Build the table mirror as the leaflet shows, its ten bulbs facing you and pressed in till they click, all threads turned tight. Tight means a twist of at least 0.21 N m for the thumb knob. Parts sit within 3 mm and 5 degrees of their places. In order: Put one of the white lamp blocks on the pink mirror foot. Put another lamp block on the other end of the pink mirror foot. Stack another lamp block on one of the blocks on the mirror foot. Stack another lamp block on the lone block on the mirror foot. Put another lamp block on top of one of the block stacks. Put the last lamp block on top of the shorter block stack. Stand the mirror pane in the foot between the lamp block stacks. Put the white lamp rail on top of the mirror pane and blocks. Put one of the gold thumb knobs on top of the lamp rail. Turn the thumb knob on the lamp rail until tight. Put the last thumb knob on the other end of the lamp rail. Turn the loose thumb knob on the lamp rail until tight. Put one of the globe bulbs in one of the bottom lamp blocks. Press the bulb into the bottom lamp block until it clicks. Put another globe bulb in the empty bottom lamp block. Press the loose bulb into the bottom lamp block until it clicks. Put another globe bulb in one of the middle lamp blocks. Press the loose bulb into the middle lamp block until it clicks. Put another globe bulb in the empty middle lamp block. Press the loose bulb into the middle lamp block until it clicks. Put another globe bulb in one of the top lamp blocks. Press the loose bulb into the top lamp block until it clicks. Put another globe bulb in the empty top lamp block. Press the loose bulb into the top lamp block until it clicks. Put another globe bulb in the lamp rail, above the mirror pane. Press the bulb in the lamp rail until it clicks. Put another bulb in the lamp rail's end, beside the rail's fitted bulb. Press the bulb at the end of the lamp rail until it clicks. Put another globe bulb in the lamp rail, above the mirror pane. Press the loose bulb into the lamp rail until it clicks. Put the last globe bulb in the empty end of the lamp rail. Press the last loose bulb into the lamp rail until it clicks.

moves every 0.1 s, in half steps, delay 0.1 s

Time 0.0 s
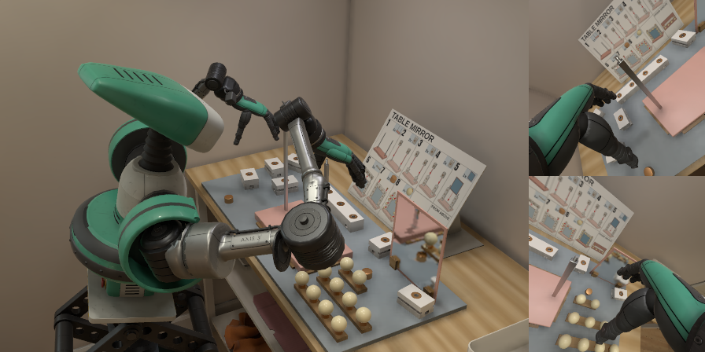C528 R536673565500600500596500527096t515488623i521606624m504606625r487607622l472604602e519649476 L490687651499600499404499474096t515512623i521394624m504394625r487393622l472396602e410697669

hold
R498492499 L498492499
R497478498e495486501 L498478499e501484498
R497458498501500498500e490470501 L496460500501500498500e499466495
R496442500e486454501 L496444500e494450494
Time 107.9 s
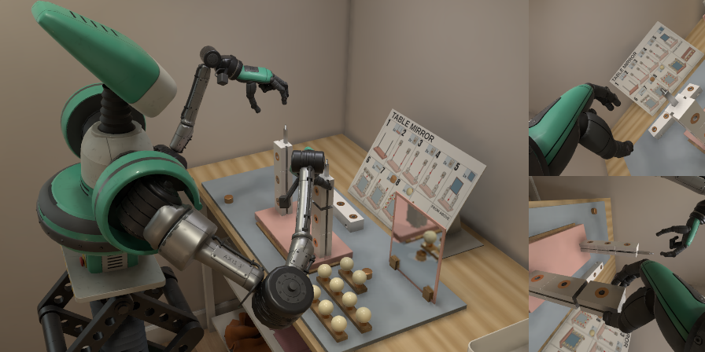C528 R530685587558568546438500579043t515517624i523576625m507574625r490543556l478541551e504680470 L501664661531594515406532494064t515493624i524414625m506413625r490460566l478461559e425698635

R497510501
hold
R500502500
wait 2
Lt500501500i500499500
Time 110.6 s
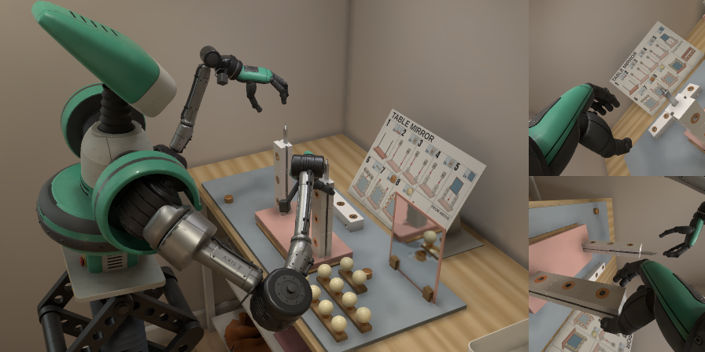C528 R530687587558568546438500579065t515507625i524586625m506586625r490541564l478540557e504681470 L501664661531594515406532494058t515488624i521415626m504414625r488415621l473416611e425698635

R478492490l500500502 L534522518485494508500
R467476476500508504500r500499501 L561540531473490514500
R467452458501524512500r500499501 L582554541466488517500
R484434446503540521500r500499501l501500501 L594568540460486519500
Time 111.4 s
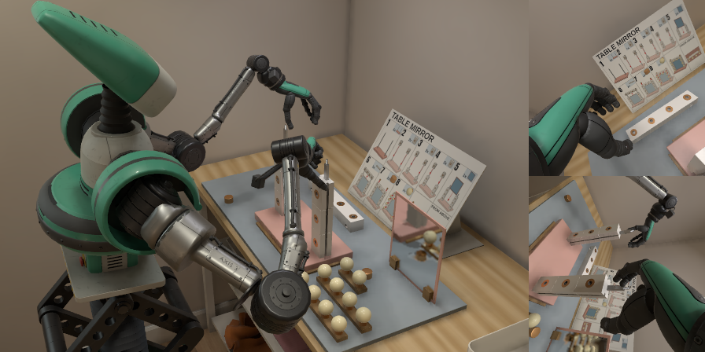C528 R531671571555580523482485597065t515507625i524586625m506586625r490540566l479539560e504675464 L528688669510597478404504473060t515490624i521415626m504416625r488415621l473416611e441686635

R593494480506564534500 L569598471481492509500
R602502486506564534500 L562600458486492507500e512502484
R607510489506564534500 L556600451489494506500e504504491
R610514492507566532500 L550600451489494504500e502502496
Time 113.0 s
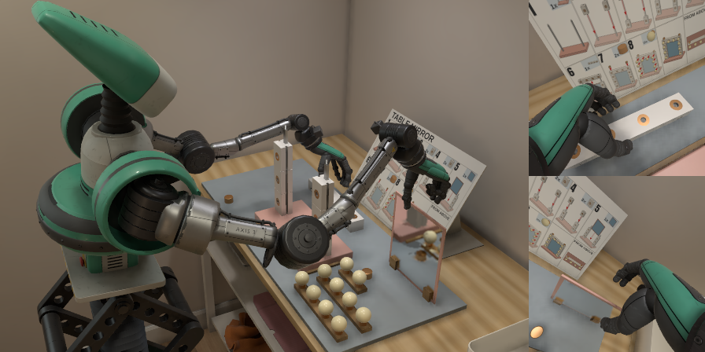C528 R589685563498600499591503541065t515507625i524586625m506586625r490540566l479539560e514667496 L548728654504592462406490466060t515490624i521415626m504416625r488415621l473416611e447685629

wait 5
Rt500505500i500494500m500494500 L500498500
Rt500511500i500489500m500489500
Rt500511500i500488500m500488500
Rt500511500i500488500m500488500
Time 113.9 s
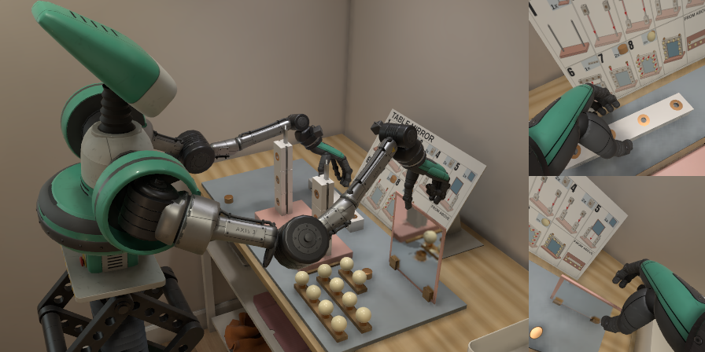C528 R589685563498600499591502542050t515514625i524578625m506578625r490540566l479539560e514667496 L548728654504592462406490466060t515490624i521415626m504416625r488415621l473416611e447685629

Rt500510500i500495500m500495500
Rt500508500i500495500m500495500
Rt500504500i500497500m500497500
Rt500502499m500498500
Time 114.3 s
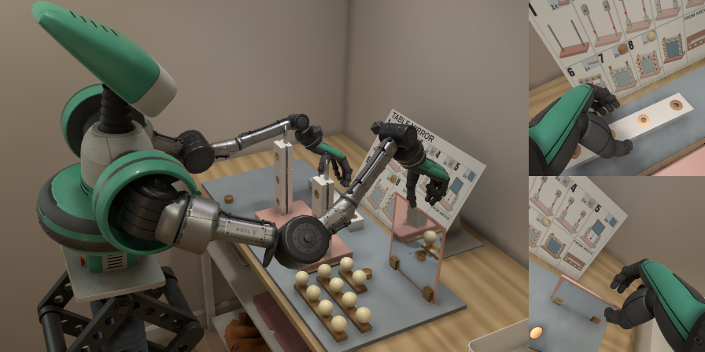C528 R589685563498600499591502542031t515524625i524570625m506570625r490540566l479539560e514667496 L548728654504592462406490466060t515490624i521415626m504416625r488415621l473416611e447685629

Rt501512497i499493498m500494498r500500498l500501498
Rt500501500i500499500m500499500r500500501l500501500
R498504499t500498501r500500501
R498512499r500500501l500500501
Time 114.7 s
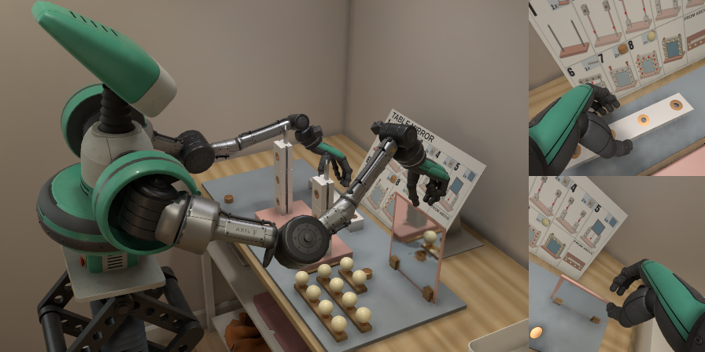C528 R589685563498600499591502542020t515530624i523565625m506566624r490540566l479540559e514667496 L548728654504592462406490466060t515490624i521415626m504416625r488415621l473416611e447685629

R497524501501500498500
R499532502503498499500
R497534501503498499500e495514487
R500528500
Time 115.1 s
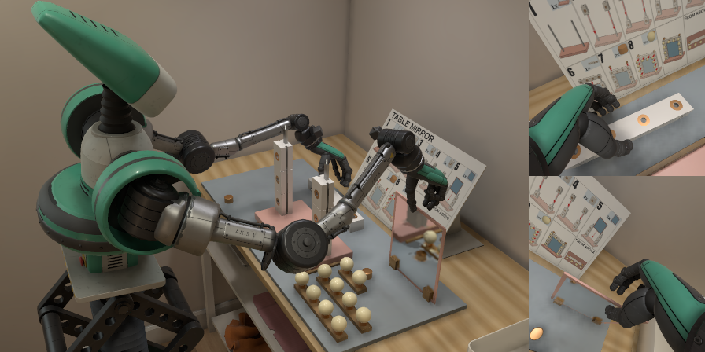C528 R589690563498600500591501542025t515527625i524567625m506567625r490540566l479540560e513670494 L548728654504592462406490466060t515490624i521415626m504416625r488415621l473416611e447685629

R498520499501500498500
hold
hold
hold
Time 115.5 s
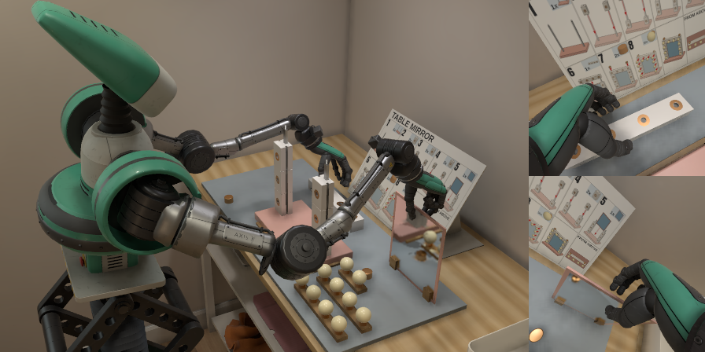C528 R589693563499600500591500542025t515527625i524567625m506567625r490540566l479540560e512671493 L548728654504592462406490466060t515490624i521415626m504416625r488415621l473416611e447685629

R500500500t500507500i500495500m500495500
hold
Ri500495500m500495500
Rt500505500i500495500m500495500
Rt500505500i500495500m500495500
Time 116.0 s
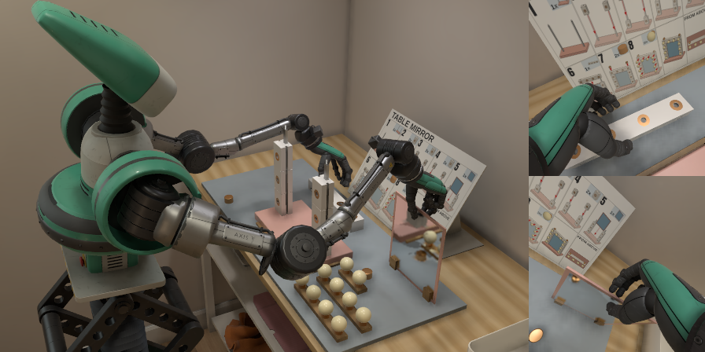C528 R589693563499600500591500542013t515533625i524561626m506562625r490540566l479540560e512671493 L548728654504592462406490466060t515490624i521415626m504416625r488415621l473416611e447685629

Rt500505500i500494500m500495500
Rt500505500i500494500m500495500
Rt500505500i500494500m500495500
Rt500501500i500497500m500495500
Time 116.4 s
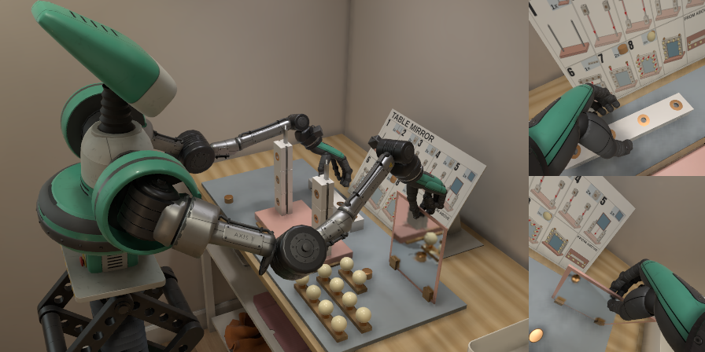C528 R589693563499600500591500542002t515538625i524555626m506556625r490540566l479540560e512671493 L548728654504592462406490466060t515490624i521415626m504416625r488415621l473416611e447685629

Rt501513496i499494498m499496498
Rt504534482i496484492m498487491r500500497l500500498
Rt508550466i493475486m498478485
R500490500t509552460i492472483m499475482r500500497l501500497
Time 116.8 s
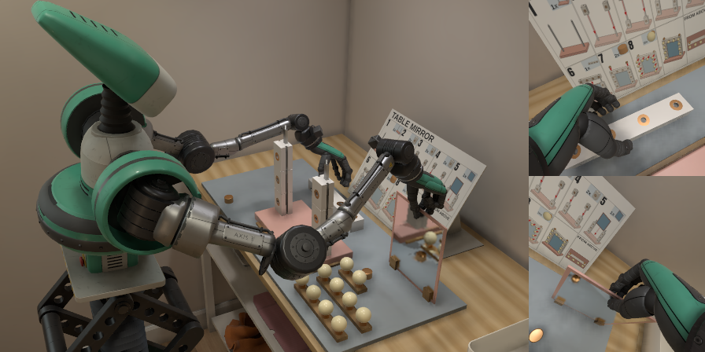C528 R589693563499600500591500542000t515540625i524553626m504554625r490540566l478540559e512671493 L548728654504592462406490466060t515490624i521415626m504416625r488415621l473416611e447685629

R498476499r500500497
R496456503t509550461r500500497l501501498
R495438506m498475483r500500497l501500498
R483422523t509550462r500500497l500500498
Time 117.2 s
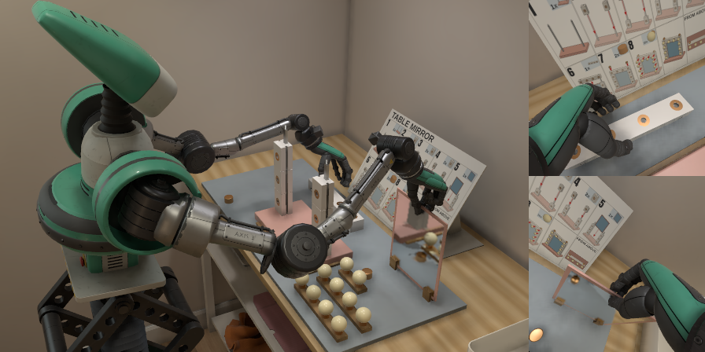C528 R589688564499600501591500542000t516542624i524553626m506554625r490540561l479540556e513669494 L548728654504592462406490466060t515490624i521415626m504416625r488415621l473416611e447685629

R463418547
R445418569r500501497l500500498
R438420579
R449432567l500501498
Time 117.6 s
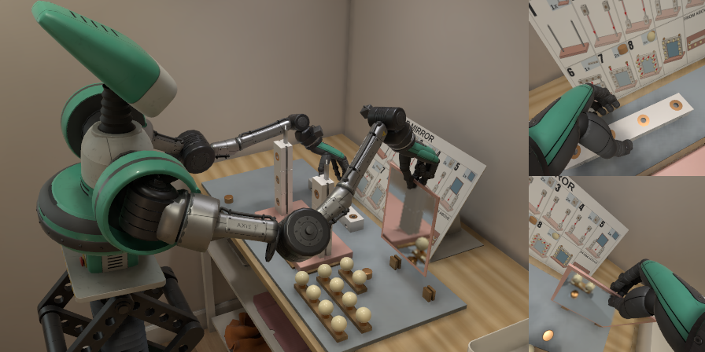C528 R581673573499600500591500542000t516542624i524554626m506554625r490540558l479540553e515662503 L548728654504592462406490466060t515490624i521415626m504416625r488415621l473416611e447685629

R468458540
R480476524r499501499
R479474526
R465458541i492471482r500502499l500501499
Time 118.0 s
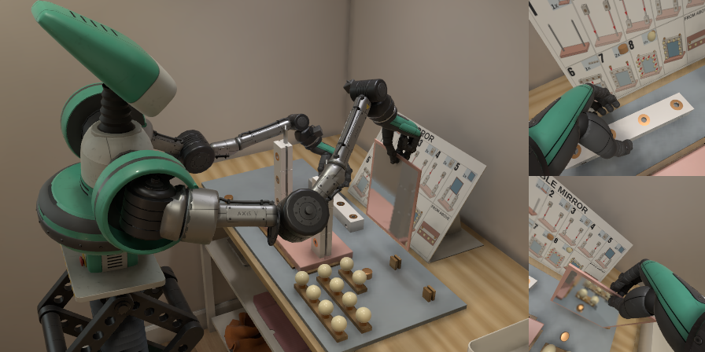C528 R575664582499600500591500542000t516542624i524554626m506554625r490541557l478541552e514658509 L548728654504592462406490466060t515490624i521415626m504416625r488415621l473416611e447685629

R453442557e496454536
R441430569e496434540
R433426572e492424540
R426426569e486428544
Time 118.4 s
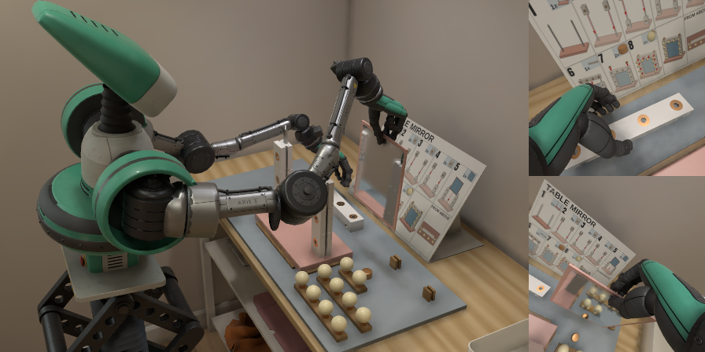C528 R565653594499600500591500542000t516542624i524553626m506554625r490543556l478542551e513647517 L548728654504592462406490466060t515490624i521415626m504416625r488415621l473416611e447685629

R421424564500502500500e480424542
R413428558e478422536
R405430551e476422526
R401436542501500498500e477422516
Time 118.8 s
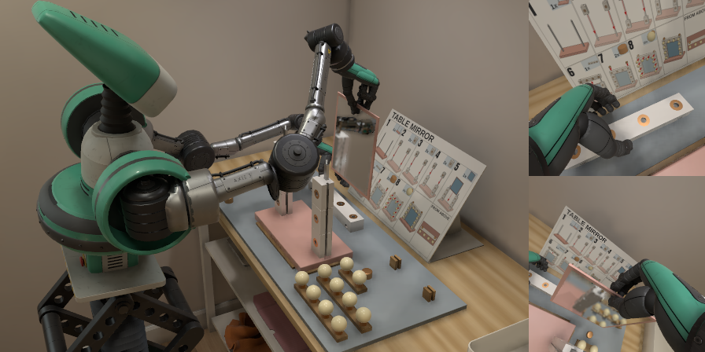C528 R551641605499600500591501542000t516542624i524553626m506554625r490543556l478542551e511635523 L548728654504592462406490466060t515490624i521415626m504416625r488415621l473416611e447685629

R399442532e475426510
R406454522e476434509
R417466516e477440502
R437480512e481458502
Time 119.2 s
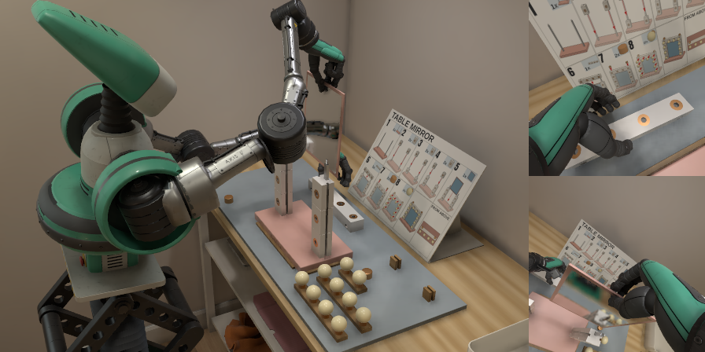C528 R529629612501600500591499541000t516542624i524553626m506554625r490543556l478542551e505619525 L548727654504592462406490466060t515490624i521415626m504416625r488415621l473416611e447685629

R456486508e488474503
R471496504e494490504
R486498502e496492498
R493500501e496490498
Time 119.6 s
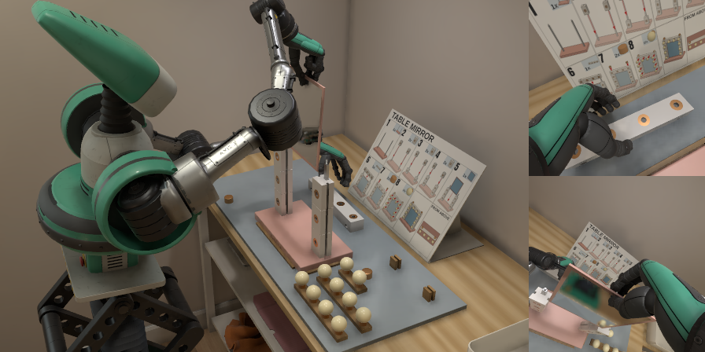C528 R521628614500600500591500542000t516542624i524553626m506554625r490543556l478542551e503615525 L548727654504592462406490466060t515490624i521415626m504416625r488415621l473416611e447685629

Re498496499
Rt508549462
hold
hold
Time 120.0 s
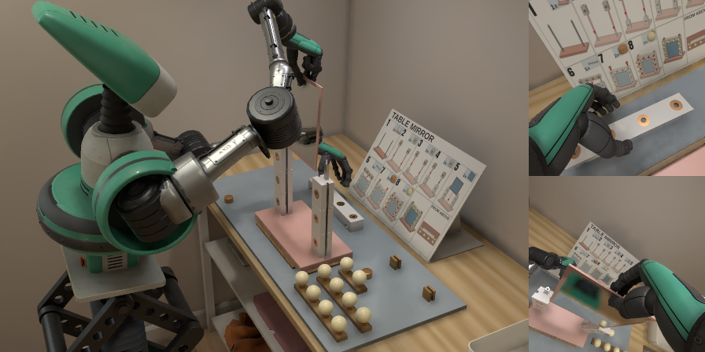C528 R520628614500600500591500542000t515542624i524553626m506554625r490543556l478542551e503614525 L548728654504592462406490466060t515490624i521415626m504416625r488415621l473416611e447685629

R499498497
R499500497501502498500
R499504497502502496500
R496506498503500495500
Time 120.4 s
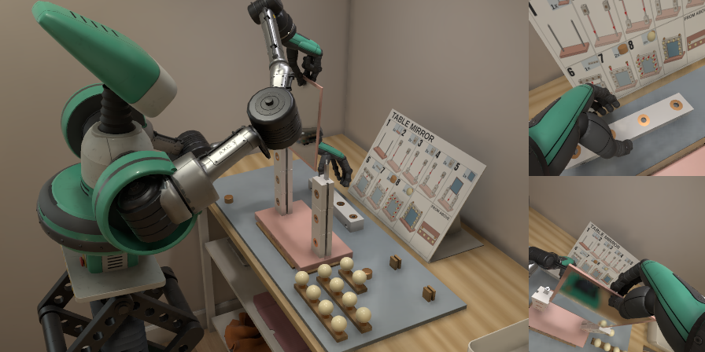C528 R520628614501600500591499541000t515542624i524553626m506554625r490543556l478542551e503615525 L548728654504592462406490466060t515490624i521415626m504416625r488415621l473416611e447685629

R496506498
R495506497503498495500
R497504496
R496502498
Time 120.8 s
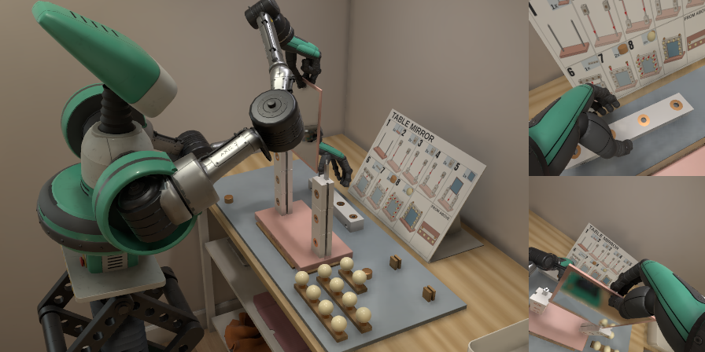C528 R520630614504600502591495542000t515542624i524553626m506554625r490543556l478542551e505616523 L548728654504592462406490466060t515490624i521415626m504416625r488415621l473416611e447685629

R498500499
hold
hold
hold
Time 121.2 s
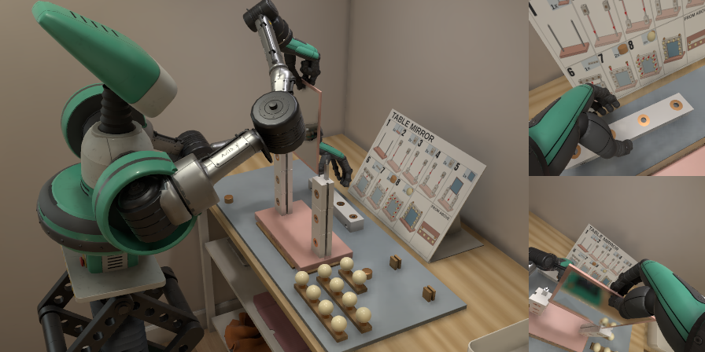C528 R520630614505600502591495542000t515542624i524553626m506554625r490543556l478542551e505616523 L548728654504592462406490466060t515490624i521415626m504416625r488415621l473416611e447685629

R500498500504500497500
R498500499504500495500
R498500499
Rt508549463i492470481
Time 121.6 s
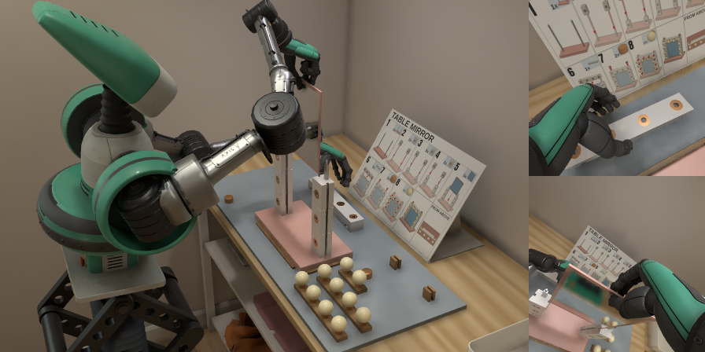C528 R520630614506600504591492542000t515542624i524553626m506554625r490543556l478542551e505616522 L548728654504592462406490466060t515490624i521415626m504416625r488415621l473416611e447685629

hold
hold
R498500499
R498502499
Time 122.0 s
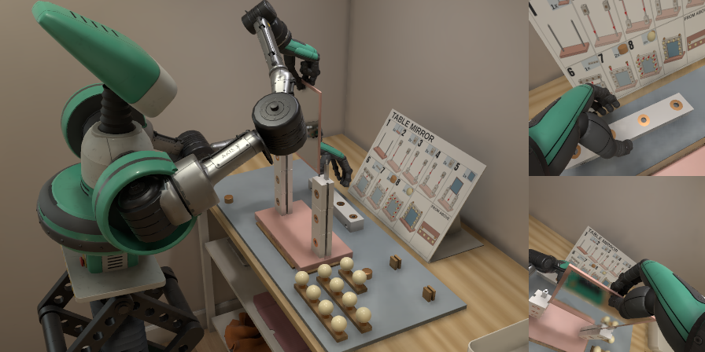C528 R520630614506600504591492542000t515542624i524553626m506554625r490543556l478542551e505616522 L548728654504592462406490466060t515490624i521415626m504416625r488415621l473416611e447685629

R499506497
R501508498
R501508498
R500506500
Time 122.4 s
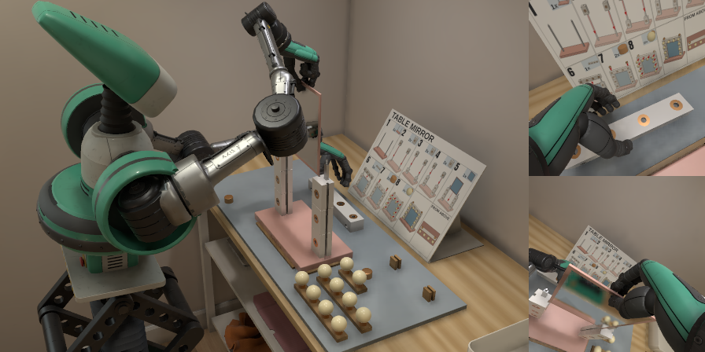C528 R520632614506600504591492542000t515542624i524553626m506554625r490543556l478542551e506617522 L548728654504592462406490466060t515490624i521415626m504416625r488415621l473416611e447685629

R498504499
hold
hold
hold
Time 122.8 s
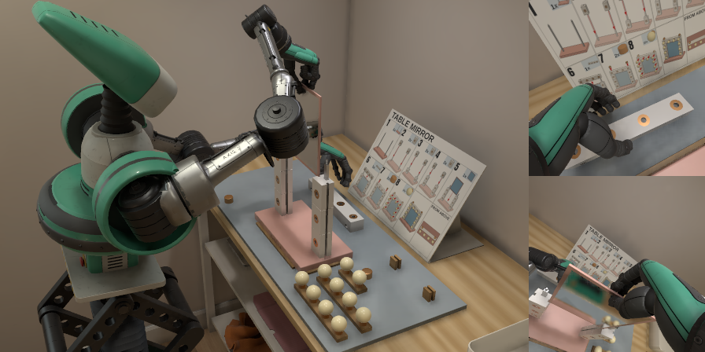C528 R520633614506600504591492542000t515542624i524553626m506554625r490543556l478542551e506617522 L548728654504592462406490466060t515490624i521415626m504416625r488415621l473416611e447685629

R500510500
R500524500
R500538500
R498544499
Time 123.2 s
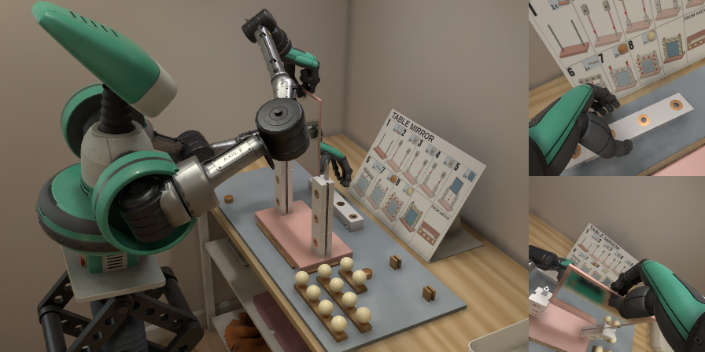C528 R520637614507600504591492541000t515542624i524553625m506554625r490543556l478542551e507620521 L548728654504592462406490466060t515490624i521415626m504416625r488415621l473416611e447685629

R498548499
R498548499
R500540500e507514494
R499532502e505508494
